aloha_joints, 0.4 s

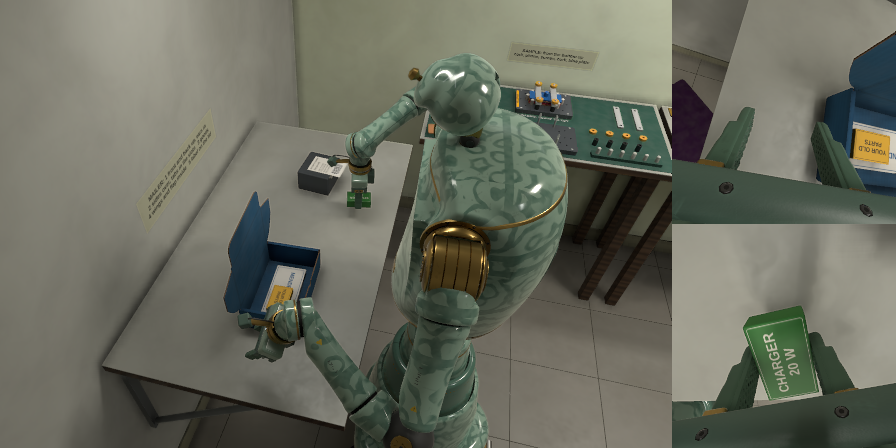R joints 29 74 -59 124 84 -87 66, 288 -359 65, 0 0 -100, 17 -99 0, 46. L joints 4 40 -15 129 57 -92 65, 419 243 145, 57 -14 -81, -1 -99 17, 55. Torso joints 409. Base. Camera 122 811 1145, 14 -69 -71, -98 -20 1
[0.073, 0.692, -0.256, 2.247, 0.987, -1.610, 1.140, 0.50, 0.503, 1.300, -1.030, 2.162, 1.458, -1.511, 1.145, 0.42, 0.409, 0.000, 0.000, 0.000]

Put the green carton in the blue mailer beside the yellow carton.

[0.073, 0.692, -0.255, 2.247, 0.987, -1.610, 1.140, 0.50, 0.755, 0.987, -1.057, 2.039, 1.659, -1.886, 1.421, 0.40, 0.409, 0.000, 0.000, 0.000]
